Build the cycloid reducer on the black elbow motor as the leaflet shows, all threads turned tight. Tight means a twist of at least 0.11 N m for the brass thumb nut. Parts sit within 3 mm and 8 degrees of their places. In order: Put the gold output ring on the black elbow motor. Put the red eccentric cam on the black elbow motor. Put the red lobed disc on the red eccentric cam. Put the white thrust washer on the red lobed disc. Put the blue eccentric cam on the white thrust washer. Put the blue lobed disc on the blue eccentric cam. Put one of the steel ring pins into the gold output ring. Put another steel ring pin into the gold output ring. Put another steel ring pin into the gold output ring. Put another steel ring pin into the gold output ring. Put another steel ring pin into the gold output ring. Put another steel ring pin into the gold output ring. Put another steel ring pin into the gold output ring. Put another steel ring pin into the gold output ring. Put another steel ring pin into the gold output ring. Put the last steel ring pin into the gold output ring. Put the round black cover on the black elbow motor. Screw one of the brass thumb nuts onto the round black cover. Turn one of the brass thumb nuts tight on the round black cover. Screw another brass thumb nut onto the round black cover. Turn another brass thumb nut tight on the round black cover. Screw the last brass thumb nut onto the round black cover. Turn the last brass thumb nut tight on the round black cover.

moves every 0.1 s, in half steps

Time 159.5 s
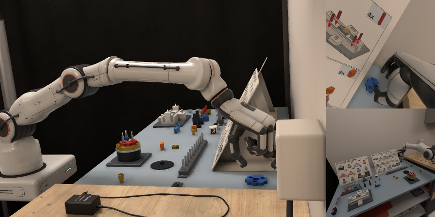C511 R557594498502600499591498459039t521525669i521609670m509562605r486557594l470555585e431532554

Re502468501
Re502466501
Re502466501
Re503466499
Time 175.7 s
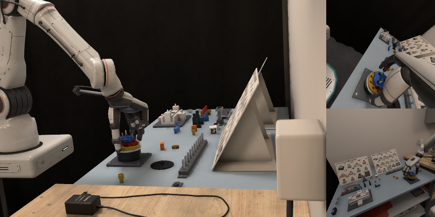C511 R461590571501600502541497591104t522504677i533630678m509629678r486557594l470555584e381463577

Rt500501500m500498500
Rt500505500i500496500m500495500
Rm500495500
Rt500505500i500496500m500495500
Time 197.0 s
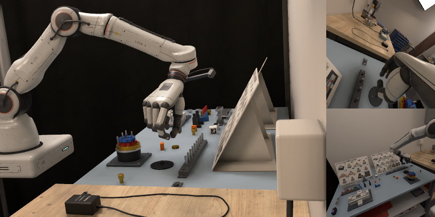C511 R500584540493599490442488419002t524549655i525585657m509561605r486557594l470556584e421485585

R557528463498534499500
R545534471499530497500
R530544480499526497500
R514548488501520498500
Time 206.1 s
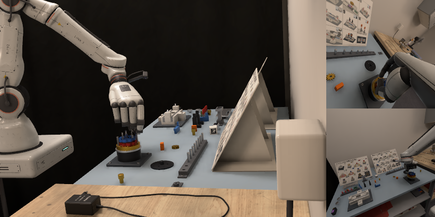C511 R470586573502599489534489407000t524553655i526580657m509564590r486561581l469559573e374461593

Ri499505499m500498510r500498505l500498504
Rt500497499m500498511r500495506l501498508
Rm499498508r500497505l501499506
R498498499t501500500m500499505r500498505l501499506
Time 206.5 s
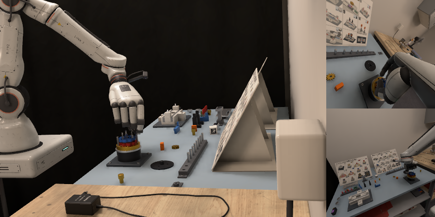C511 R470586573502599489534489407003t524549654i525585657m509561602r486556589l469556582e374461593

R498496499i500499500m500500503
R498494499m500501503r500500503
R499492497r500501502l501500501
R499490497r500501502
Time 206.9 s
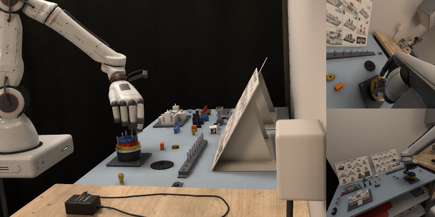C511 R470585573502599489534489407002t524549655i525584657m509562605r486556592l470556584e373461593

R498486499r500501502
R500484500
R501474498
R501456498500502500500
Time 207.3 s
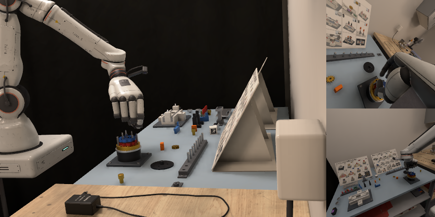C511 R470580573502599489534489407002t524549655i525584657m509562605r486557594l470556584e371460592

R515452485500506500500
R543468466500508500500
R567492450500510500500
R576514444498510499500
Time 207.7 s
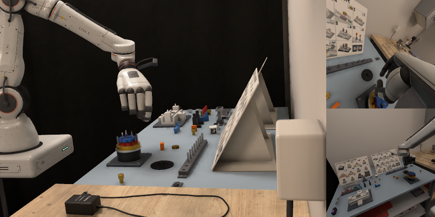C511 R480574565502599489528489405002t524549655i525584657m509562605r486557594l470556584e375461592

R578526440499510497500
R578530440499510497500
R578530440497508497500
R577530442497508497500
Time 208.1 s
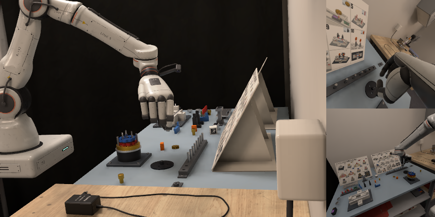C511 R498581553501599489521489403002t524549655i525584657m509562605r486557594l470556584e394467590

R574534445498508495500
R570542447498510495500
R552550459497508497500
R527554479497506497500
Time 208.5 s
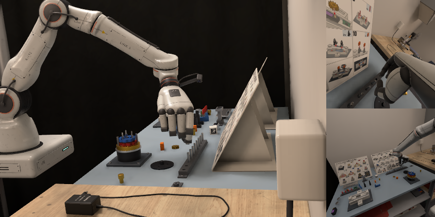C511 R511591543500599489515489402002t524549655i525584657m509562605r486557594l470556584e411477587

R508542492
R499520497
hold
R497498501
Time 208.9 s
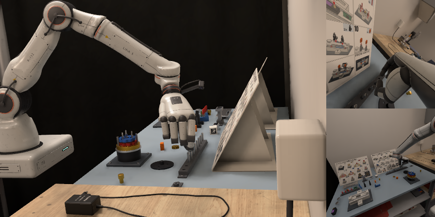C511 R512595542502599488514488402002t524549655i525584657m509562605r486557594l470556584e415479587

hold
hold
hold
R496498498
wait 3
R497506501
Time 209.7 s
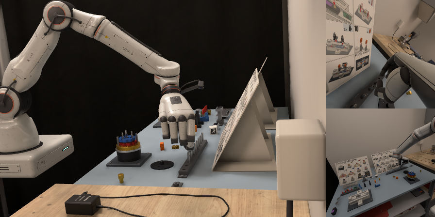C511 R512595542502599488514488402002t524549655i525584657m509562605r486557594l470556584e414479587

R497514501501502498500
R498516499
R498512499
hold
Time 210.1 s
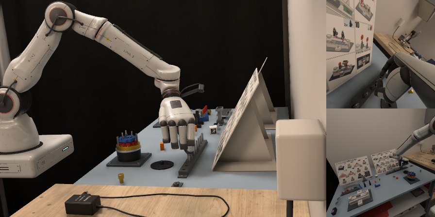C511 R512599542502599488513488402002t524549655i525584657m509562605r486557594l470556584e416480587

R498500499
hold
hold
hold
Rt500504500i501495500
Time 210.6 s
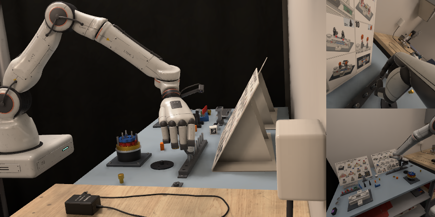C511 R512599542502599488513488402002t524549655i525584657m509562605r486557594l470556584e416480587

Rt500505500
Ri501495500
Rt500504500i500495500
Rt500503500i500495500
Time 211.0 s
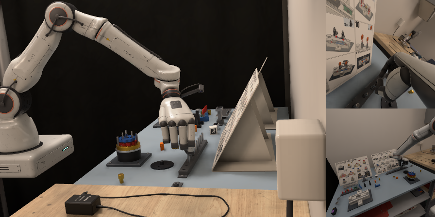C511 R512599542503599488513488402000t524554655i526578657m509562605r486557594l470556584e416480587

Rt500499500i500498500
Rt500502498i500497498m500500499r500500499
Ri501497497m500500497r500501497l500500497
R498498499t501505498i501496498m500500495r500500496l500500496
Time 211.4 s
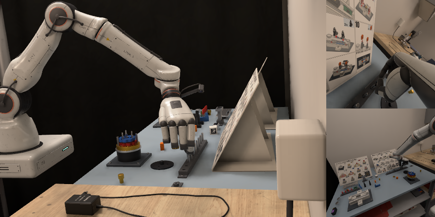C511 R512599542503599488513488402000t524554655i526577657m509562603r486557592l470556583e416480587

R498494499i501496498r500500496
R498490499t501506498i501495498m500500495r500500496l501501496
R498488499t500505498i500496498m500500496r500500496
R498484499m500500496r500500496l501501497
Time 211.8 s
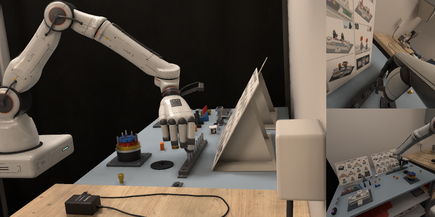C511 R512597542503599488513488402000t524554655i526577657m509562597r486557587l470557578e415480587

R498480499m500500496r500501496l500501497
R497472501t501504498m500500496r500501496l500501497
R496456500m500500496l500501497
R487442505500504500500m500501497r499501497
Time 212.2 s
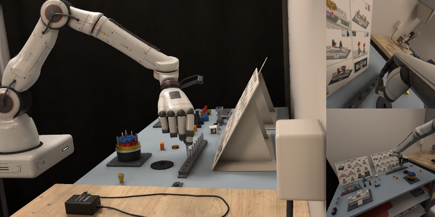C511 R511589543503599488512488402000t524554655i526577657m509562593r487558583l470558575e412478587

R462434517500510500500
R439436530500514500500t501505497i501495497m500501498r499502498l500501499
R423450539499514502500l500501499
R414466544501514503500t501506497i501494497r500502499l500501499
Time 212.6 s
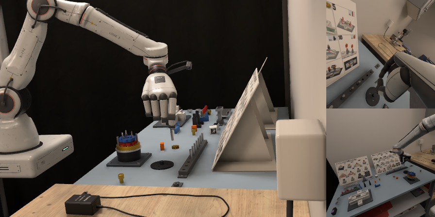C511 R498577550502599487503487401000t524554655i526577657m509563590r486559581l469559573e401470590

R409472546501514503500t501507497m500500499r500502499
R409472546501514503500t501508496i501493496l500500499
R409472546501516503500t501509496i502492496
R409470544501516503500t501510495i502491495r499501499
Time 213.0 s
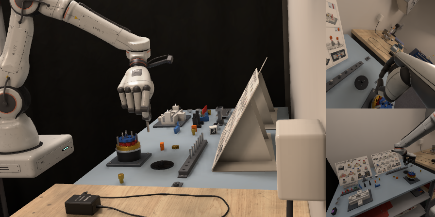C511 R478571560502599487492487401000t524554655i526577657m509563590r486561580l469559572e386464592

R409470544500514504500
R409474546502514505500
R409484546503516503500
R415504542501518503500
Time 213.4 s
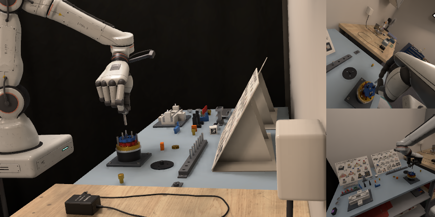C511 R459567570500599488481488403000t524555655i527577657m509563590r485561580l468559572e371460592

R436544532500518504500
R461572520502516505500
R482574507503510503500
R493554501
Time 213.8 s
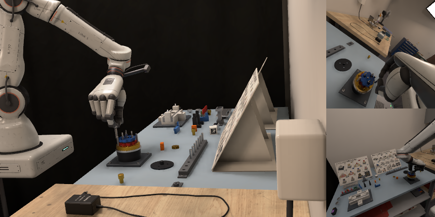C511 R452580574498599488472488405000t524555655i527577657m509563590r485561580l468559572e375461594

R496526498
R498504499
Rt501509496i501492496m500501499
Rt501506497i501494497r500500499
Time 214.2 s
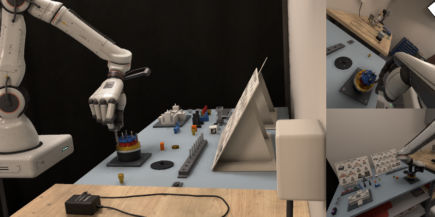C511 R452582574498599489472488405000t524555655i526577657m509564589r485561580l468559572e377461594

R499500497t501504498i500496498
R502502496505500498500m500500501r500500501
R504504495506502496500r500500501l501500501
R504504495t501505497m500499501
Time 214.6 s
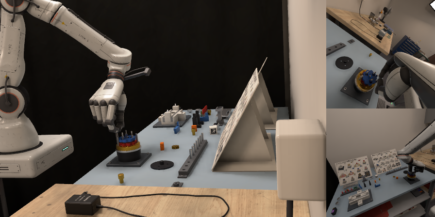C511 R452583573499600491472491405000t525554655i526577657m509564589r485561580l469559573e376461594

R503504497501500498500i501496498
R501504498
R498504499
R498504499
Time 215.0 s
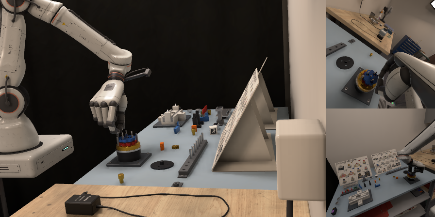C511 R453584573500600491472492404000t525555655i526577657m509563590r485561580l469559573e377461594

R498504499
hold
hold
hold
R499502497
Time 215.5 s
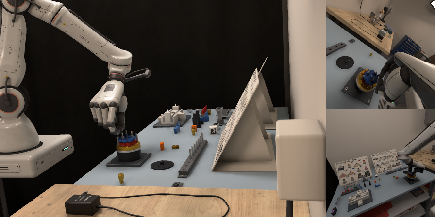C511 R453585573500600491472492404000t525555655i526577657m509563590r485561580l469559573e377461594

R499504497
R498506499
R498504499
R498502499
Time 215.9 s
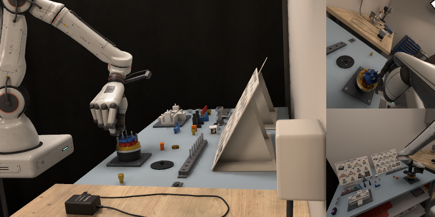C511 R453586573499600491472492404000t525555655i526577657m509563590r485561580l469559573e378462594

hold
hold
hold
Rt500502499i500498499
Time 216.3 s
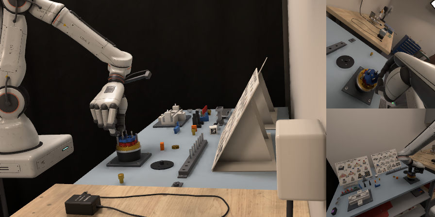C511 R453586573500600491472492404000t525555655i526577657m509563590r485561580l469559573e378462594

Rt500501500i500499500
Rt500499500i500501500
Rt500498500i500502500
Rt500497500i500503500
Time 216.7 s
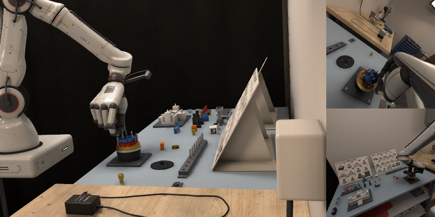C511 R453586573500600491472492404000t525553655i526579657m509563590r485561580l469559573e378462594

Rt500495500i499506500m500499505r500499502l501498503
R498498499m500499508r500497508l500498503
Rt500498500i499505500m500500508r500499506l501497508
Rm499499509r500499503
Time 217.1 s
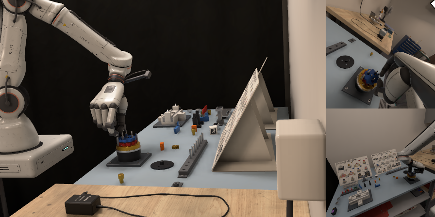C511 R453586573500600491472492404003t524549655i525585657m509563598r486559587l469556579e378462594

Ri500500499m499499507r500500503l501500505
Ri500499500l501500502
R498496499m500500503r500500503l501500503
R498492499i500499500m500501502r500500503
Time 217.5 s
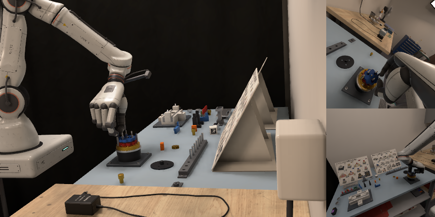C511 R453585573500600491472492404002t524549655i525585657m509561604r486559590l470556583e378462594

R501488498m500501502r500500503
R499486497
R498484499r500499502
R500476500
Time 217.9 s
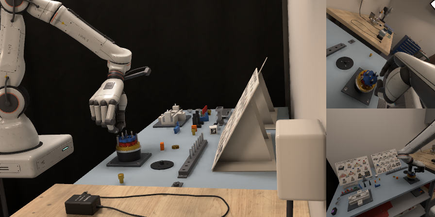C511 R453582573500600491472492404002t524549655i525585657m509562605r486558593l470556584e376461594

R503458499500502500500
R517452492500508500500r500499501
R550464480499514502500
R578486470499518502500
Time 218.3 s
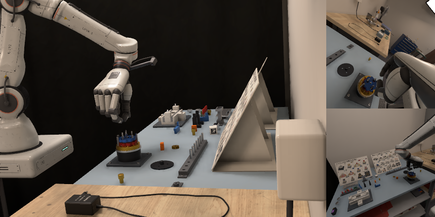C511 R460574571499600491465491407002t524549655i525585657m509562605r486557594l470556584e377461593

R591508465499518502500
R594522464497516501500
R594526464498514499500
R594526464498514499500
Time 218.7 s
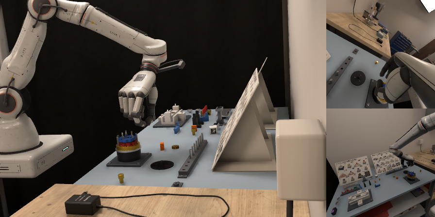C511 R481578563496599491453490412002t524549655i525585657m509562605r486557594l470556584e400470594

R594524464498514499500
R594524464499514497500
R594526464499514497500
R589528464499514497500
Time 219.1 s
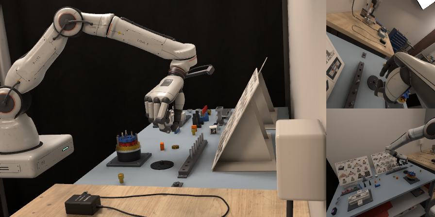C511 R501583555493599491444488418002t524549655i525585657m509562605r486557594l470556584e421485591

R581536469499514497500
R568542473499512497500
R539550484499508497500
R517548492499506497500
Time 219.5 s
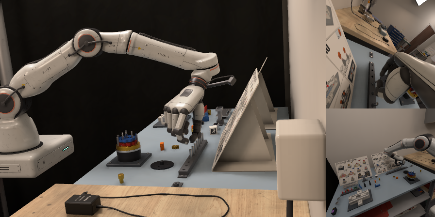C511 R513593551492599491437487424002t524549655i525585657m509562605r486557594l470556584e436504588

R503528497
hold
hold
hold
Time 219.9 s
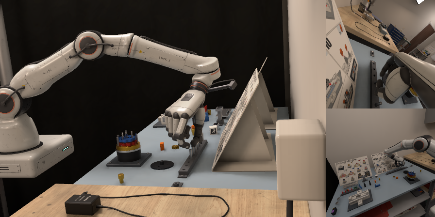C511 R514595551493599490436488424002t524549655i525585657m509562605r486557594l470556584e437506588

R498506499
R498512499
R496514498
R499510497
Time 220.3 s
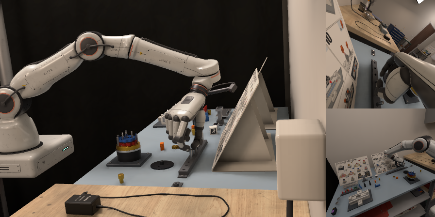C511 R514598551493599490436488424002t524549655i525585657m509562605r486557594l470556584e437507588

hold
R498500499
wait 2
Rt500503500i500497500
Rt500505500i501495500
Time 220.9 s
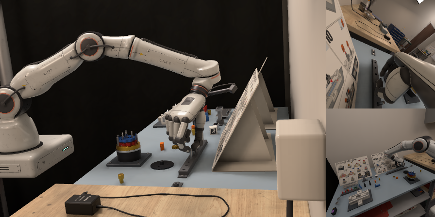C511 R514598551493599490436488424002t525550655i525584657m509562605r486557594l470556584e437507588

Ri501495500
Rt500504500i501494500
Rt500504500i500494500
Ri500494500
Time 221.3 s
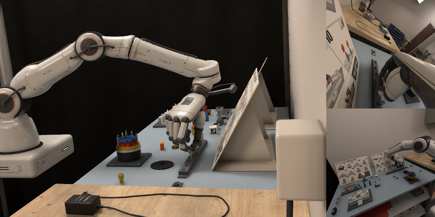C511 R514598551493599490436488424000t524555655i526578658m509562605r486557594l470556584e437507588

Rt500501498i500498498
Rt501503497i501496497m500500497r500501497l500500498
Ri501497497m500500496r500500496l500500497
R496496498t501506498i501495498m500500495r500500496l500500496
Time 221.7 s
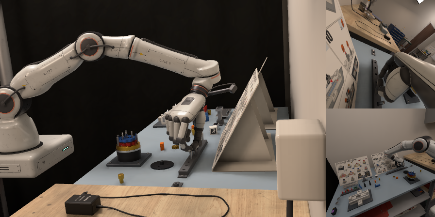C511 R514598551493599490436488424000t524554655i527577657m509562603r486557592l470556582e437507588

R496492498i501494498m500500495r500500496l501501496
R498488499i500495498m500500496r500500496
R498484499m500500496r500501496l501501497
R498482499m500500496r500501496l500501497
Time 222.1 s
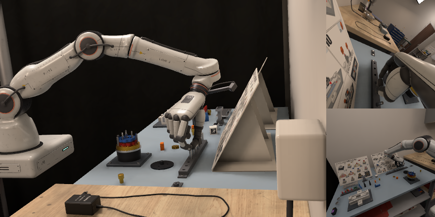C511 R514596551493599490436488424000t524554655i526577657m509562597r486557587l470557578e437506588

R498476499m500500496r500501496l500501497
R496462498m500500496r500501496l500501497
R491448501500498500500
R470436509500494500500m500501497r499502498l500501498
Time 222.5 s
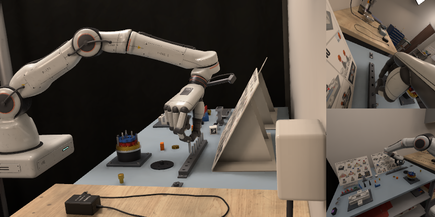C511 R513589551493599490437488424000t524554655i526577657m509562593r486558582l469558574e435503588

R446434520500490500500i501495497r499502498
R425442529500488500500m500501498
R413458535499488502500t500507497i501494497r500502498
R408466537499490502500t501508496i502493496m500501499l500500499
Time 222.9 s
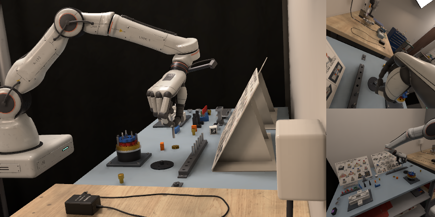C511 R499577556495599490443489418000t524554655i526577657m509563590r486560580l469559573e419483591

R406468536501490503500t501509496i502492496
R405468533501490503500t501510495
R407474534498490504500i501491495m500500499
R419504531498488504500
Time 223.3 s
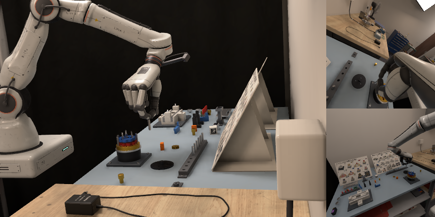C511 R479571564496599489450489414000t524555655i527577658m509564589r486561580l469559572e400470594

R435538524500488504500t502510495
R461554514501492503500
R485552504
R498532499
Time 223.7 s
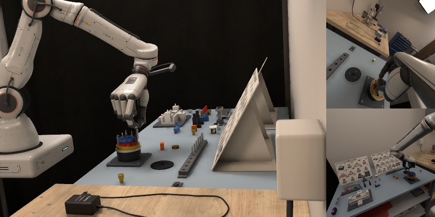C511 R471581568496599489456488411000t524554655i526577657m509564589r486561579l469559572e396468595

hold
hold
Rt501508496i501493496
R496498498502500501500t501505497i501495497
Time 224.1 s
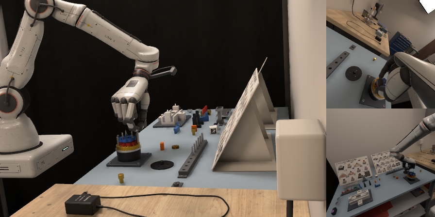C511 R471582568495599489456488411000t524554655i526577657m509564589r486561579l469559572e397468595

R494500498506500502500m500500501
R493502497509500504500
R494504499r500500501l501500501
R496504500
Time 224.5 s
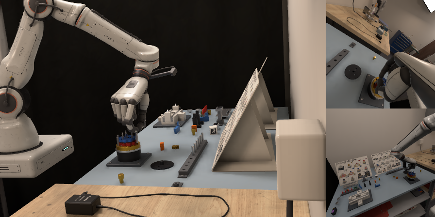C511 R470583568493600494456491410000t524554655i526577657m509564589r486561580l469559572e396468594

R496504500
R496504498
R496504498
R498504499
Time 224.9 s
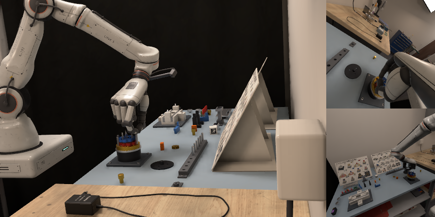C511 R469584568493600493456491410000t524554655i526577657m509564590r486561581l469559573e397468594

hold
hold
hold
R498500499
R498504499
